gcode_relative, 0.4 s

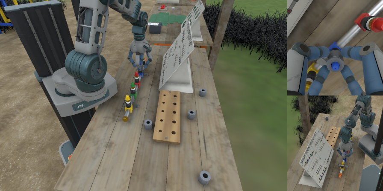R 83 392 97, 0 0 -100, -76 -65 0, 40, tips 0 -29 158, 29 0 157, 0 30 157, -29 0 157. Base. Camera 776 -108 588, -61 46 -65, 61 79 -2

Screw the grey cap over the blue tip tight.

G91 G1 X-0.1 Y-0.4 Z0.2 A-0.1 B0.1 C43.0 S39.8
